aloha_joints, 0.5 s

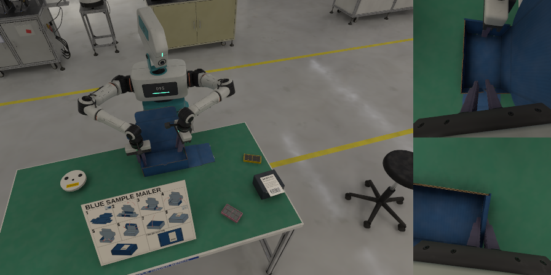R joints 106 28 -110 90 -76 78 51, 498 -132 15, 0 0 -100, 12 -99 0, 9. L joints 111 27 -103 82 -59 83 -19, 488 79 115, -9 -22 -97, -94 -30 16, 20. Torso joints 256. Base. Camera 1448 127 1182, -69 8 -72, 12 99 -1
[1.943, 0.468, -1.798, 1.432, -1.027, 1.449, -0.339, 0.16, 1.843, 0.491, -1.913, 1.564, -1.328, 1.366, 0.888, 0.07, 0.256, 0.000, 0.000, 0.000]

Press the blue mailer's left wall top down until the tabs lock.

[1.860, 0.442, -1.761, 1.264, -0.886, 1.426, -0.188, 0.08, 1.834, 0.489, -1.918, 1.560, -1.332, 1.360, 0.885, 0.06, 0.256, 0.000, 0.000, 0.000]
